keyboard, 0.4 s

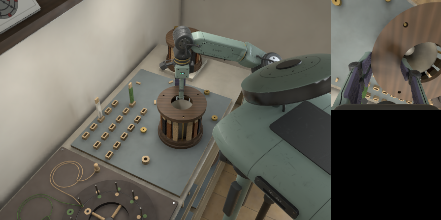R 61 853 945, 0 100 0, 3 0 -100, 55. Base. Camera 1916, 0 72 70, 100 0 0

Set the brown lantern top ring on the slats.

> f16 x13
